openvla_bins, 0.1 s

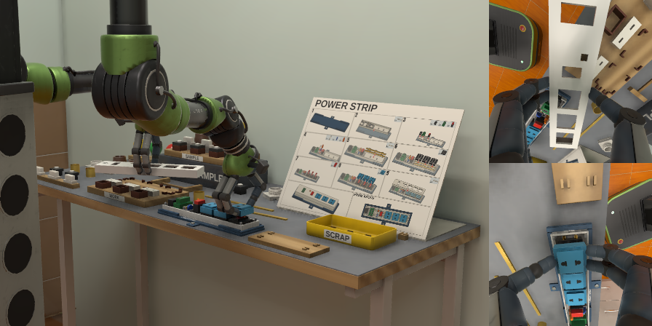R -8 111 1603, 1 98 18, -70 13 -70, 37, tips 0 -27 129, 12 27 131, -12 27 131. L -238 6 1799, 0 98 18, 25 -17 95, 51, tips 0 33 145, 12 -35 146, -12 -35 146. Base. Camera 444, 0 -98 -18

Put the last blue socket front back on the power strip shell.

128 131 128 128 128 128 44 128 128 128 128 128 128 128 128 128 128 128 128 128 128 128 74 128 128 128 128 128 128 128 128 128 128 128 128
